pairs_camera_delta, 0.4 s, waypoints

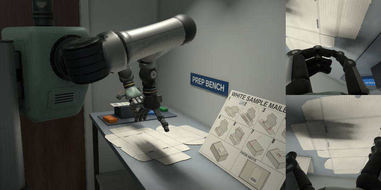R 43 138 1309, 9 97 24, -54 -15 83, 126, tips 0 -102 125, 23 100 130, 0 100 130, -23 100 130. L -23 98 1597, 31 95 4, -52 13 85, 0, tips 0 0 145, 23 -11 109, 0 -11 108, -23 -11 109. Base. Camera 1391, 0 -98 -21

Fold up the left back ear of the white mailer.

R: position x=+0 y=+73 z=+26 thumb thumb_x=+0 thumb_y=-1 thumb_z=+0 index index_x=+0 index_y=+2 index_z=-1 middle middle_x=+0 middle_y=+2 middle_z=-1 ring ring_x=+0 ring_y=+2 ring_z=-1 | L: position x=+0 y=+0 z=+0 thumb thumb_x=+0 thumb_y=+1 thumb_z=+0 index index_x=+0 index_y=+0 index_z=+0 middle middle_x=+0 middle_y=+0 middle_z=+0 ring ring_x=+0 ring_y=+0 ring_z=+0 | base forward=+0 left=+0 turn_left=+0.0
